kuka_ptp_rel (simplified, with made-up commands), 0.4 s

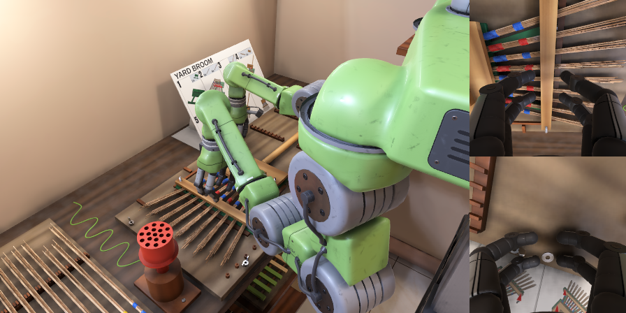R joints 7 36 36 21 37 -113 -85, 654 -272 15, 0 0 -100, -43 90 0, 22, tips 18 -19 130, 18 19 130, -18 19 130, -18 -19 131. L joints -22 -14 79 52 111 158 44, 471 39 97, 1 0 -100, 0 100 0, 35, tips 19 25 147, 18 -26 147, -18 -26 147, -18 25 147. Torso joints 657. Base. Camera -34 554 748, 52 -61 -60, -77 -64 -2

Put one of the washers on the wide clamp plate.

R: PTP_REL {A1 0.00, A2 0.32, A3 -2.25, A4 2.18, A5 0.19, A6 -0.37, A7 0.19}
R: GRIP(22.5)
R: SET_ring({ring_x 0.0, ring_y 0.0, ring_z 0.9})
L: PTP_REL {A1 0.00, A2 -1.22, A3 2.37, A4 -2.76, A5 4.02, A6 -4.58, A7 4.02}
L: GRIP(37.3)
L: SET_thumb({thumb_x 0.0, thumb_y 3.0, thumb_z 1.0})
L: SET_index({index_x 0.0, index_y -2.2, index_z 1.0})
L: SET_middle({middle_x 0.0, middle_y -2.2, middle_z 1.1})
L: SET_ring({ring_x 0.0, ring_y 2.9, ring_z 1.1})
SET_torso({t1 3.8})
